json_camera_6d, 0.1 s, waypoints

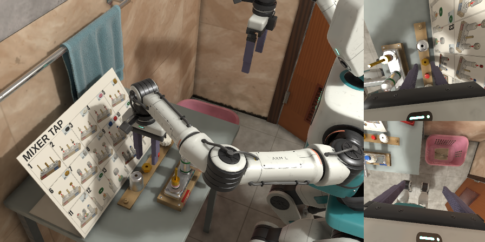R 236 -209 1215, -4 73 69, 45 -60 66, 128. L -108 112 1132, -4 73 68, -91 -31 28, 42. Camera 942, 4 -73 -69
{"right": {"position": [0.236, -0.209, 1.215], "rotation": [-0.893, -0.338, 0.299, 0.449, -0.600, 0.662], "gripper": 0.128}, "left": {"position": [-0.108, 0.112, 1.132], "rotation": [-0.409, 0.613, -0.675, -0.912, -0.305, 0.275], "gripper": 0.042}}

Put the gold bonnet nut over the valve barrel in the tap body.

{"right": {"position": [0.236, -0.208, 1.215], "rotation": [-0.893, -0.338, 0.299, 0.449, -0.600, 0.662], "gripper": 0.128}, "left": {"position": [-0.110, 0.119, 1.140], "rotation": [-0.415, 0.614, -0.671, -0.909, -0.314, 0.274], "gripper": 0.042}}
